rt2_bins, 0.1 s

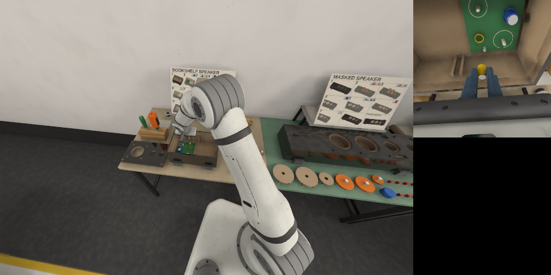R 461 468 139, 35 8 -93, -23 97 0, 14. Base. Head 20 51. Camera -6 176 806, 58 22 -78, 35 -94 0

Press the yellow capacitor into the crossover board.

0 125 127 115 128 128 128 254 128 128 128 128 128
